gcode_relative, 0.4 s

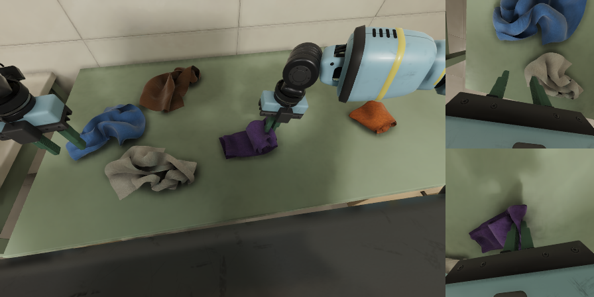R 512 -201 841, 3 10 -99, -15 -98 -10, 7. L 457 306 933, 0 0 -100, 11 -99 0, 45. Base. Head -8 58. Camera 188 -10 1279, 52 -7 -85, -14 -99 0

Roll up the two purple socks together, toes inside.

T1 G91 G1 X-2.3 Y12.0 Z17.2 A-11.5 B1.3 C2.9 S7.1
